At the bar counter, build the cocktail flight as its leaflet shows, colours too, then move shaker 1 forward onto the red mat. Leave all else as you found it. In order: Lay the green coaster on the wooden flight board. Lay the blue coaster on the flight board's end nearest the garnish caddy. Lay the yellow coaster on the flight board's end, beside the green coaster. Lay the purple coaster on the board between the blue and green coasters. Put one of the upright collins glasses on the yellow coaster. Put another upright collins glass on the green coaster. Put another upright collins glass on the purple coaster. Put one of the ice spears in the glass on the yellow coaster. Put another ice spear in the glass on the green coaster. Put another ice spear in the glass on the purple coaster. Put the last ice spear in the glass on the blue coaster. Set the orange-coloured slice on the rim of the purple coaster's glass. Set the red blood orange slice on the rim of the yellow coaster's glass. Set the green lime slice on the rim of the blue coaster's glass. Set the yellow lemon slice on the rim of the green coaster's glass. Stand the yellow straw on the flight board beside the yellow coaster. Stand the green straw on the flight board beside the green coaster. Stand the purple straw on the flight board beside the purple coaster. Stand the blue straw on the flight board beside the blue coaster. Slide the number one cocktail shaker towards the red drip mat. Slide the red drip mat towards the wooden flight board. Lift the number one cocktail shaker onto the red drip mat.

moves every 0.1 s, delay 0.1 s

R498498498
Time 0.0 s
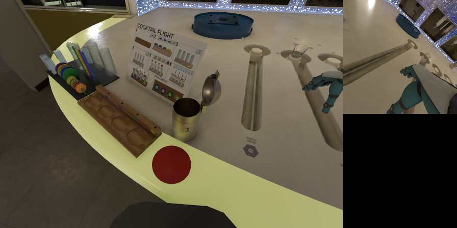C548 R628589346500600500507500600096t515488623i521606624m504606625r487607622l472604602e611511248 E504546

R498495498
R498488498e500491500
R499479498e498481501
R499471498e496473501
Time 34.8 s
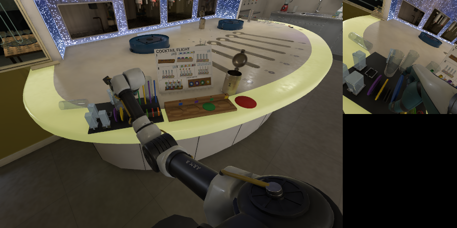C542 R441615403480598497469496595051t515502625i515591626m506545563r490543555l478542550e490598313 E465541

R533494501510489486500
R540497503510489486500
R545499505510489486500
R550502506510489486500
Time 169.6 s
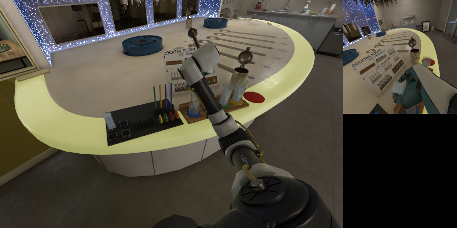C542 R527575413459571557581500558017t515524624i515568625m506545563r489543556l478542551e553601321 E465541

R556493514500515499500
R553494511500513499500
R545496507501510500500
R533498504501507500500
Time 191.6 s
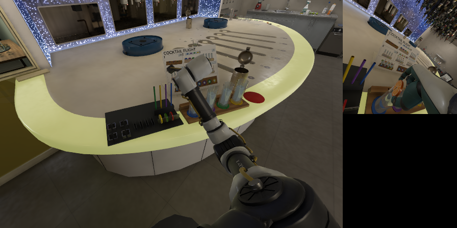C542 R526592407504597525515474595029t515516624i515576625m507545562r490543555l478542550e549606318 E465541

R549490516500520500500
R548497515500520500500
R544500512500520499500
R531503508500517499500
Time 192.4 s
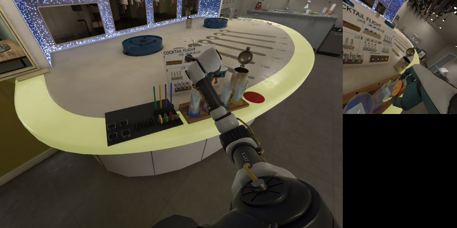C542 R552593415515597521553474581029t515516624i515576625m507545562r490543555l478542550e553598323 E465541

hold
hold
hold
hold
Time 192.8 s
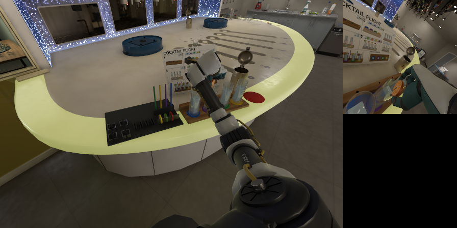C542 R552595416514597521554475580029t515516624i515576625m507545562r490543555l478542550e554599322 E465541

hold
hold
R500502498
R499507497
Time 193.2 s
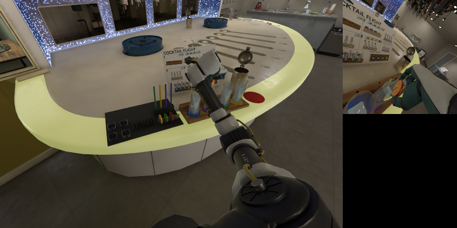C542 R552595416515597521554475581029t515516624i515576625m507545562r490543555l478542550e554599322 E465541

R499511497
R499513498
R500513499
R500512499
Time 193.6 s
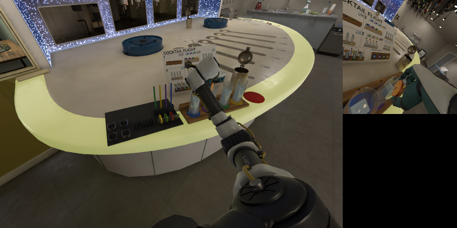C542 R552600415515597521554475581029t515516624i515576625m507545562r490543555l478542550e555601320 E465541

R500509498
R499506498
R499502498
Rt502513498
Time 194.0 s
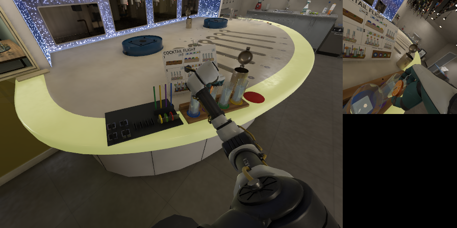C542 R552604415515597521554475581029t515516624i515576625m507545562r490543555l478542550e556603318 E465541

hold
R500498499
hold
Rt500506499i500494499
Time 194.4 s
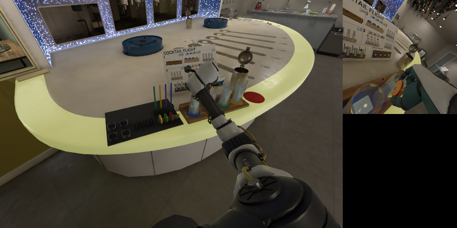C542 R552604415515597521554475581029t516517624i515576625m507545562r490543555l478542550e556603318 E465541

Rt499500500i500500501
Rt500498500i500502500
Rt500496500i500504500
Rt500492500i500508500m500499503r500499502l500499501
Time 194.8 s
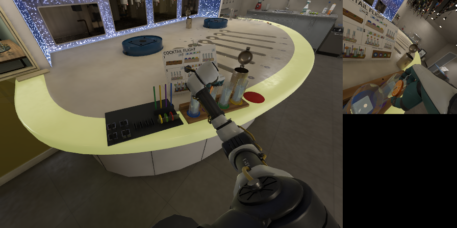C542 R552604415515597521554475581032t515515624i515578626m507545562r490543555l478542550e556603318 E465541

Rm500499506r500498506l501498505
Rt500496500r500499504l500499504
Ri501500500m500500506r500497504l501498504
R499492498m500500506r500498504l501499504
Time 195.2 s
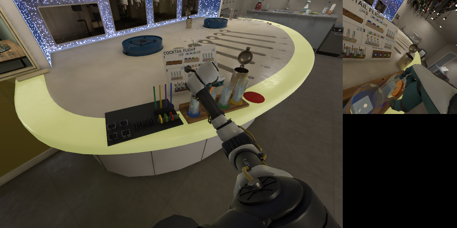C542 R552604415515597521554475581042t515508624i515586626m506544568r490541560l478540555e556603318 E465541

R499481498m500499505l501499504
R500473499501499500500r500500502
R500473499i499500500r500500502
R496480497500496500500l500500501
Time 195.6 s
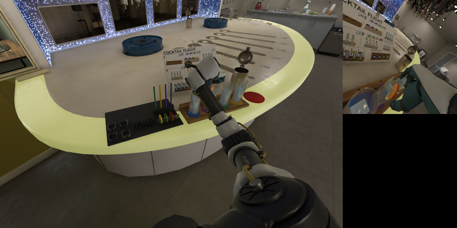C542 R552598415514597522553474581042t516508624i516585626m507543574r490539564l479539559e555601320 E465541

R489488494500491500500r500501501
R479494491500486500500r500501501
R467498486500482500500
R457502483500479500500
